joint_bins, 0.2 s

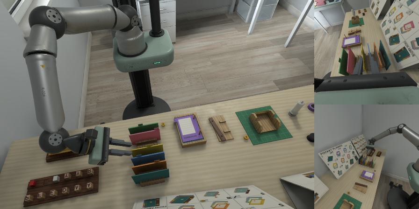R joints -136 -63 -141 76 -161 -68 -112, 625 -56 142, 1 82 -58, 100 -7 -7, 20. Torso joints 531. Base. Camera 911 45 717, -62 4 -78, 15 99 -8

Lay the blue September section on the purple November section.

118 122 122 115 120 126 117 46 128 128 128 128
